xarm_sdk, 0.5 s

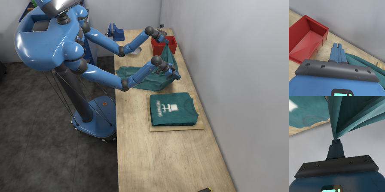R 759 -249 1103, 77 -19 -61, 24 97 0, 2. L 772 174 1105, 78 14 -61, 28 -95 13, 2. Base. Camera 359 -1017 1991, 11 57 -81, 99 -15 3
right.set_servo_cartesian([758.7, -248.9, 1102.6, 179.9, 52.4, 166.1])
right.set_gripper_position(20)
left.set_servo_cartesian([772.1, 174.4, 1105.0, 167.9, -51.1, 25.8])
left.set_gripper_position(22)
base.move(0.0, 0.0, 0.0)

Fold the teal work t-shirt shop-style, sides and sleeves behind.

right.set_servo_cartesian([698.6, -242.9, 1190.9, 180.0, 61.0, 169.9])
right.set_gripper_position(27)
left.set_servo_cartesian([712.9, 176.7, 1193.0, 155.1, -57.3, 35.5])
left.set_gripper_position(0)
base.move(-0.1, 0.0, 0.0)
